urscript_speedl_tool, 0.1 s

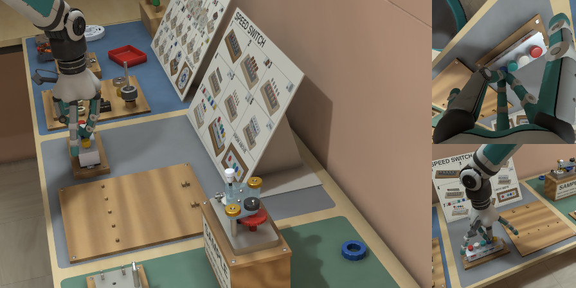R -344 757 1405, 1 100 0, 96 -1 27, 0, tips 0 -7 144, 101 -33 138, 6 6 148, -8 2 148, -101 -33 139. Camera 1642, -3 50 87, 100 6 0

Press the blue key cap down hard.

speedl(in_tool([-0.001, 0.000, -0.030, 0.00, 0.00, 0.00]), a=5)
rq_move(255)
set_thumb([0.000, 0.000, 0.000])
set_index([0.000, 0.000, 0.000])
set_middle([0.000, 0.000, 0.000])
set_ring([0.000, 0.000, 0.000])
set_little([0.000, 0.000, 0.000])
